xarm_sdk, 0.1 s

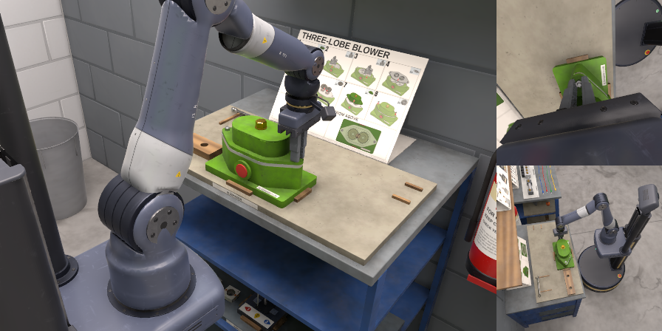R 489 18 127, 0 -1 -100, -99 -16 0, 12. Base. Camera -256 -579 685, 59 61 -53, 72 -70 0
arm.set_servo_cartesian([489.5, 18.1, 127.5, 179.8, -0.3, -80.7])
arm.set_gripper_position(93)
base.move(0.0, 0.0, 0.0)

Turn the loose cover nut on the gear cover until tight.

arm.set_servo_cartesian([489.4, 17.8, 127.0, 180.0, -0.4, -110.8])
arm.set_gripper_position(0)
